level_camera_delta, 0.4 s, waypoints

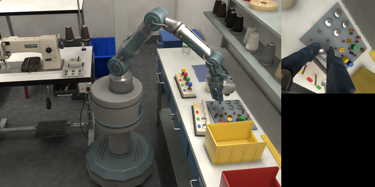R 445 942 1333, 26 97 -1, 56 -16 -81, 26. Camera 1025, 0 56 83, 100 0 0

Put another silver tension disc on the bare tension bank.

R417478387500475500498
